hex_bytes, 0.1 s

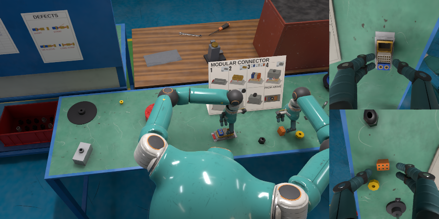R 591 1147 812, 0 100 1, -23 -1 97, 53, tips 0 -36 145, 12 35 146, -12 35 146. L 292 1151 801, -1 100 -1, 21 0 -98, 38, tips 0 28 145, 12 -28 147, -12 -27 146. Base. Camera 1221, -2 78 63, 100 2 0

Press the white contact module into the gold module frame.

800800800800800800939800800800800800800800800800800800800800800800BAC8007D57FE80082F801800824801800800800
